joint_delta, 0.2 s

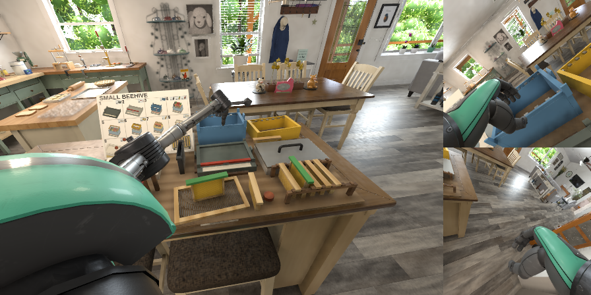R joints 29 76 19 115 81 -104 21, 381 -405 1271, -1 0 -100, 100 0 -1, 28, tips 15 26 124, 24 68 126, 6 68 125, -10 40 66, -21 39 60. L joints 56 52 -34 61 15 -59 53, 634 612 1067, 24 28 -93, -62 -70 -36, 42, tips 15 -18 124, 21 -75 125, 4 -75 125, -12 -76 122, -28 -78 109. Torso joints 342. Base. Head 45 32. Camera 82 63 1418, 58 59 -55, 70 -71 -3

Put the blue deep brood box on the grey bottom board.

R500500500500500500500501t499499500i500499500m500499500r500500500l500500500 L499499500502499499502499t500500500i500501500m500500500r500500500l500500500 B500500500
